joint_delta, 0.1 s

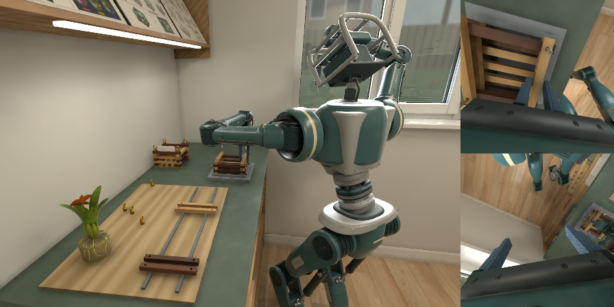R joints 161 39 -113 98 -34 108 -123, 302 -183 457, 0 0 -100, 0 100 0, 110. L joints 83 39 -85 98 -95 92 21, 473 161 93, 0 0 -100, -62 -78 0, 24. Torso joints 385. Base. Camera -574 776 550, 84 -43 -34, -46 -89 -2

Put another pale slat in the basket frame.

L526506517507526530506500 B500500500
